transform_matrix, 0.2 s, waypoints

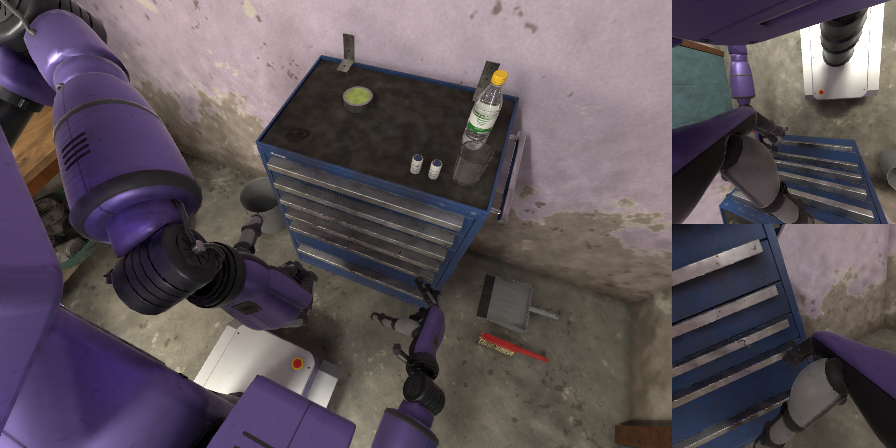R 592 -406 532, 43 69 -58, 85 -53 0, 168, tips 26 -19 216, 41 181 219, 11 183 219, -17 70 116, -37 68 104. L 405 -138 1020, 75 25 -61, 40 58 71, 168, tips 27 18 216, 41 -183 218, 11 -183 220, -17 -70 116, -37 -68 104. Camera 207 -408 1667, 44 25 -86, 41 -91 -6
right matrix: 0.308 0.847 0.433 0.592 0.487 -0.531 0.693 -0.406 0.817 -0.002 -0.576 0.532; gripper: 0.168; thumb: 0.026 -0.019 0.216; index: 0.041 0.181 0.219; middle: 0.011 0.183 0.219; ring: -0.017 0.070 0.116; little: -0.037 0.068 0.104
left matrix: -0.529 0.396 0.750 0.405 0.780 0.576 0.246 -0.138 -0.335 0.715 -0.614 1.020; gripper: 0.168; thumb: 0.027 0.018 0.216; index: 0.041 -0.183 0.218; middle: 0.011 -0.183 0.220; ring: -0.017 -0.070 0.116; little: -0.037 -0.068 0.104

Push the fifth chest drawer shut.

right matrix: 0.308 0.849 0.429 0.565 0.495 -0.528 0.690 -0.407 0.813 0.000 -0.582 0.542; thumb: 0.027 -0.018 0.216; index: 0.042 0.183 0.218; ring: -0.017 0.071 0.115; little: -0.036 0.068 0.104
left matrix: -0.532 0.397 0.748 0.405 0.774 0.586 0.240 -0.138 -0.343 0.707 -0.619 1.020; thumb: 0.026 0.018 0.217; index: 0.041 -0.182 0.219; little: -0.037 -0.069 0.103
